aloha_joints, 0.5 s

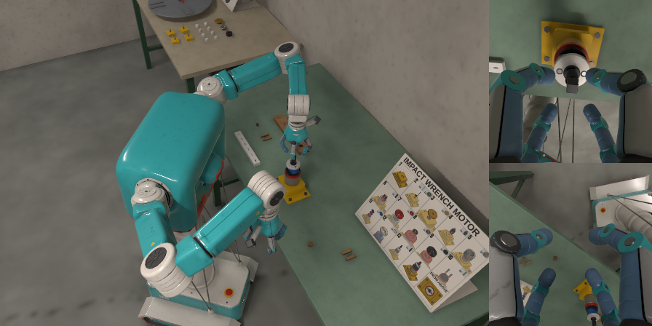R joints 104 78 -66 105 118 -108 -69, 398 -302 332, 0 0 -100, -56 83 0, 51, tips 0 -32 123, 33 0 123, 0 32 123, -33 0 123. L joints 97 60 -71 116 -74 91 79, 390 173 205, 1 0 -100, 100 2 1, 44, tips 0 29 123, 29 0 123, 0 -29 123, -29 0 123. Torso joints 404. Base. Camera 539 -932 1329, -20 65 -73, 96 28 -2
[1.688, 1.045, -1.243, 2.030, -1.286, 1.591, 1.375, 0.35, 0.000, 0.029, 0.123, 0.029, 0.000, 0.123, 0.000, -0.029, 0.123, -0.029, 0.000, 0.123, 1.817, 1.367, -1.152, 1.825, 2.056, -1.877, -1.210, 0.41, 0.000, -0.032, 0.123, 0.033, 0.000, 0.123, 0.000, 0.032, 0.123, -0.033, 0.000, 0.123, 0.404, 0.000, 0.000, 0.000]

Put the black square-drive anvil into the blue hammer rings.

[1.703, 1.256, -1.177, 1.974, -1.186, 1.707, 1.151, 0.35, 0.000, 0.029, 0.122, 0.029, 0.000, 0.123, 0.000, -0.029, 0.123, -0.029, 0.000, 0.123, 1.817, 1.368, -1.152, 1.825, 2.056, -1.877, -1.210, 0.41, 0.000, -0.032, 0.123, 0.032, 0.000, 0.123, 0.000, 0.032, 0.123, -0.032, 0.000, 0.123, 0.403, 0.000, 0.000, 0.000]
